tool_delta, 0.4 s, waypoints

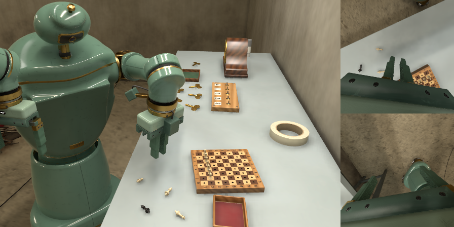R -373 400 601, 0 100 0, -97 0 22, 110. L -32 416 603, -9 99 9, 69 -1 72, 15. Camera 1283, 0 46 89, 100 1 0

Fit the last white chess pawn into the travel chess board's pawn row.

R500500500 L505475508491492599499
